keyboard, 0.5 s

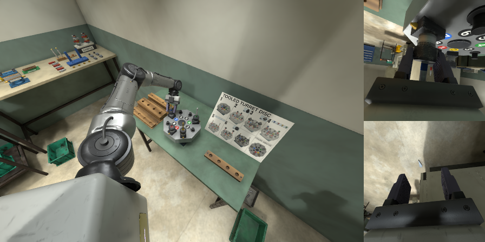R 261 368 -432, 0 100 0, 80 0 -61, 61. L -75 620 590, -16 77 -62, 97 1 -25, 40. Base. Head 75 52. Camera 768, 0 78 62, 100 0 0

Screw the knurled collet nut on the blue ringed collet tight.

L> r1 e60 x10
